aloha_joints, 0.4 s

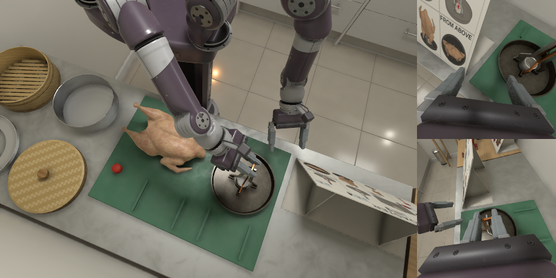R joints -56 65 5 53 65 27 95, 369 442 234, 1 76 -65, 100 -1 0, 25. L joints 86 18 73 83 115 42 9, 218 536 104, 63 32 -71, 46 -89 0, 94. Torso joints 861. Base. Camera 557 376 891, -31 -10 -94, -38 93 2
[1.507, 0.311, 1.270, 1.445, 2.003, 0.728, 0.149, 0.99, -0.984, 1.143, 0.086, 0.923, 1.137, 0.470, 1.651, 0.26, 0.861, 0.000, 0.000, 0.000]

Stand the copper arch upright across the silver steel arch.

[1.507, 0.311, 1.270, 1.445, 2.003, 0.728, 0.148, 0.99, -0.984, 1.157, 0.095, 0.911, 1.158, 0.465, 1.628, 0.16, 0.861, 0.000, 0.000, 0.000]
